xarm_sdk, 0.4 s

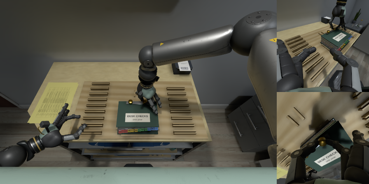R 495 -35 108, 0 0 -100, -60 -80 0, 18, tips 0 -20 144, 23 84 142, 0 16 145, -23 88 141. L 348 263 172, 66 -69 -30, -72 -69 0, 38, tips 0 29 144, 23 -101 130, 0 -27 147, -23 -102 129. Base. Head 0 55. Camera 126 3 724, 57 0 -82, 0 -100 0
right.set_servo_cartesian([495.3, -35.0, 108.1, -179.9, 0.2, -36.8])
right.set_gripper_position(120)
right.move_thumb(0.0, -19.6, 144.2)
right.move_index(23.0, 83.9, 142.5)
right.move_middle(0.0, 15.9, 145.5)
right.move_ring(-23.0, 87.6, 141.0)
left.set_servo_cartesian([348.0, 263.1, 171.9, 179.5, -72.7, -45.8])
left.set_gripper_position(254)
left.move_thumb(0.0, 28.8, 144.4)
left.move_index(23.0, -101.4, 130.4)
left.move_middle(0.0, -26.6, 146.8)
left.move_ring(-23.0, -102.5, 129.3)
base.move(0.0, 0.0, 0.0)
head.move(0.0, 55.0)

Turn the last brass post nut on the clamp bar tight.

right.set_servo_cartesian([495.3, -35.4, 108.4, -179.9, 0.0, -64.0])
right.set_gripper_position(20)
right.move_thumb(0.0, 9.5, 128.9)
right.move_index(23.0, 80.8, 144.2)
right.move_middle(0.0, -24.0, 120.2)
right.move_ring(-23.0, 88.7, 140.6)
left.set_servo_cartesian([348.0, 262.8, 171.9, 179.7, -72.7, -46.0])
left.set_gripper_position(253)
left.move_thumb(0.0, 29.1, 144.4)
left.move_index(23.0, -103.3, 129.2)
left.move_middle(0.0, -26.5, 146.9)
left.move_ring(-23.0, -102.0, 129.6)
